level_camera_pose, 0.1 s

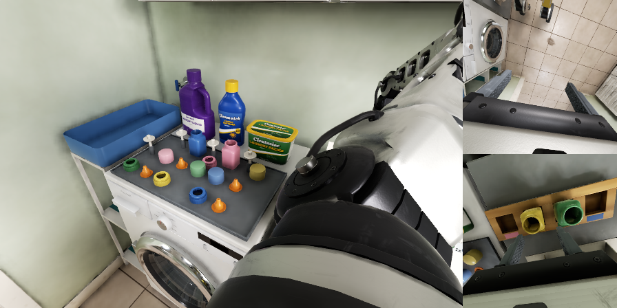R 395 369 525, 3 100 4, 86 0 -51, 65. L -366 63 -60, 0 100 0, -45 0 -89, 110. Base. Head -63 34. Camera 513, 0 56 83, 100 0 0
R599592381503600504586500449065 L409516235500600500455500411110 B500500500 E500500

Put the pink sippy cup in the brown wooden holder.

R586592386504600508586500449065
